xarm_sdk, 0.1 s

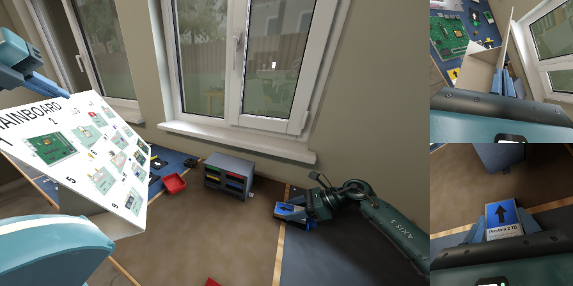R 564 -15 33, -8 73 -68, 99 -1 -13, 69. L 245 545 437, 71 27 -65, 66 -56 50, 2. Base. Head 29 26. Camera 110 45 482, 79 44 -43, 49 -87 0
right.set_servo_cartesian([563.9, -15.0, 33.2, -169.1, -46.5, 81.3])
right.set_gripper_position(535)
left.set_servo_cartesian([244.8, 545.0, 437.1, 142.5, -35.3, 73.6])
left.set_gripper_position(18)
base.move(0.0, 0.0, 0.0)
head.move(29.1, 25.8)

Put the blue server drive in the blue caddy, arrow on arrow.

right.set_servo_cartesian([564.6, -13.7, 31.3, -168.2, -50.5, 80.6])
right.set_gripper_position(460)
left.set_servo_cartesian([244.4, 544.6, 438.0, 142.2, -35.2, 73.9])
left.set_gripper_position(3)
